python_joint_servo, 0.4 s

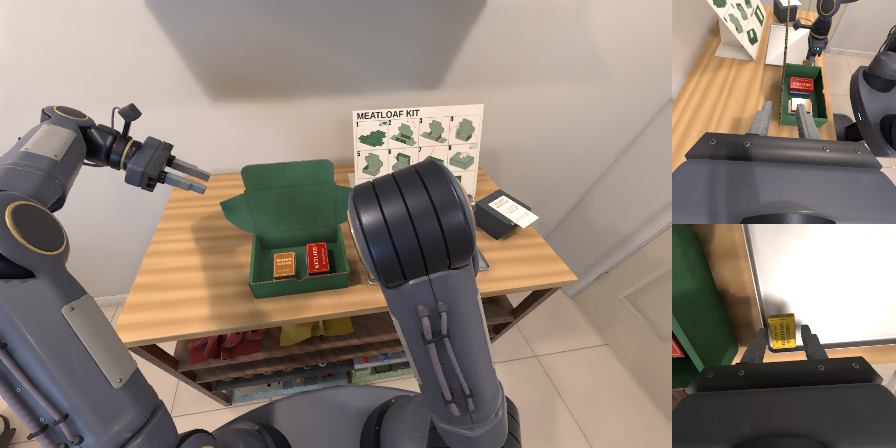R joints -55 46 -65 109 27 50 -19, 429 -174 26, 0 0 -100, 0 -100 0, 49. L joints 2 35 -20 56 45 102 -104, 550 214 261, -1 -82 -57, -100 0 2, 35. Torso joints 471. Base. Head -8 47. Camera 52 -10 624, 67 -10 -73, -14 -99 0
right.servo_j([-0.952, 0.799, -1.126, 1.903, 0.469, 0.867, -0.331])
right.gripper.move(0.049)
left.servo_j([0.037, 0.614, -0.346, 0.971, 0.786, 1.775, -1.819])
left.gripper.move(0.035)
torso.move(0.471)
base.move(0.000, 0.000, 0.000)
head.move(-0.140, 0.821)

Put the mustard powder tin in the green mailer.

right.servo_j([-0.947, 0.798, -1.121, 1.904, 0.473, 0.865, -0.334])
right.gripper.move(0.046)
left.servo_j([0.037, 0.615, -0.346, 0.970, 0.786, 1.776, -1.819])
